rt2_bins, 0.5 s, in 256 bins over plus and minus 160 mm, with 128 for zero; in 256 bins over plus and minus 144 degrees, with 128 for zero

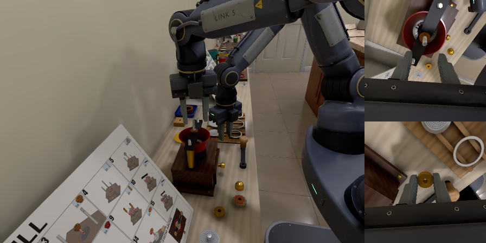R 436 -95 861, 0 0 -100, -68 -74 0, 26. L 506 59 1017, 0 0 -100, -93 -36 0, 44. Base. Camera 394 531 1285, 26 -83 -50, -96 -25 -9

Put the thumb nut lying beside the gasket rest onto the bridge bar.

0 130 130 169 128 128 174 215 84 200 82 128 128 172 154 128 128 128
